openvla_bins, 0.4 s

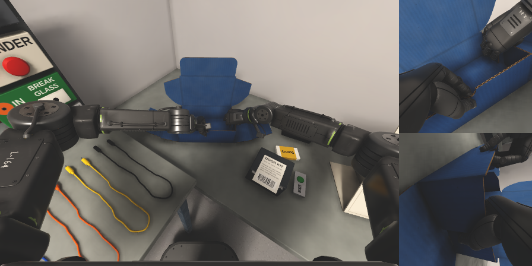R 144 -47 710, 2 8 100, -100 -3 2, 0, tips 9 34 104, 18 44 105, 3 44 105, -11 44 102, -23 43 92. L 22 1 632, 35 63 70, -11 77 -63, 0, tips 15 -33 104, 18 -43 104, 4 -42 105, -10 -43 100, -23 -41 92. Base. Head 0 50. Camera 544, 0 -65 -76

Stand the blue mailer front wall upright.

128 129 129 127 127 127 0 128 128 128 128 128 128 128 128 128 128 128 128 128 128 128 128 128 128 128 128 128 0 128 128 128 128 128 128 128 128 128 128 128 128 128 128 128 128 128 128 128 128
